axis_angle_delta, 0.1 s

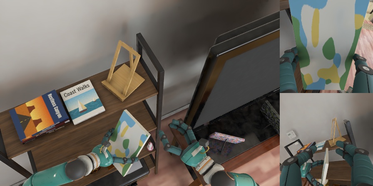R 447 -86 1372, 72 70 -1, 65 -68 -35, 49, tips 0 -34 145, 12 33 147, -12 33 147. L 450 80 1162, 55 -64 -53, -73 -68 5, 126, tips 0 78 144, 12 -78 143, -12 -78 143. Camera 122 -4 2235, 47 2 -88, 4 -100 0

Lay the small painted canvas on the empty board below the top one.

right position: 0.1 -0.4 0.7; rotation: 0.11 -0.77 -0.63 0.1; gripper: 4.9; thumb: 0.0 0.0 0.0; index: 0.0 0.0 0.0; middle: 0.0 0.0 0.0
left position: -0.9 1.8 -3.1; rotation: 0.82 0.53 -0.22 9.0; gripper: 12.4; thumb: 0.0 -2.2 0.6; index: 0.0 1.6 0.6; middle: 0.0 1.6 0.6
